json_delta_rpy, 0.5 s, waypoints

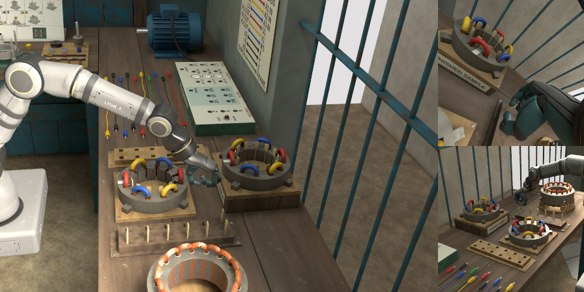R 593 -117 907, -1 0 -100, 96 -28 -1, 5, tips 14 26 91, 15 52 92, 5 36 62. Base. Camera 373 -1055 1637, 22 82 -53, 97 -21 7

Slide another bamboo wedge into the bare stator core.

{"arm": {"position": {"x": 45.5, "y": -47.7, "z": -17.5}, "rotation": {"roll": 0.0, "pitch": -0.6, "yaw": 14.9}, "thumb": {"thumb_x": 0.0, "thumb_y": -0.2, "thumb_z": 0.5}, "index": {"index_x": -0.2, "index_y": 0.3, "index_z": 0.0}, "middle": {"middle_x": -0.1, "middle_y": 0.1, "middle_z": 0.2}}, "base": {"forward": -0.2, "left": 0.0, "turn_left": 0.0}}
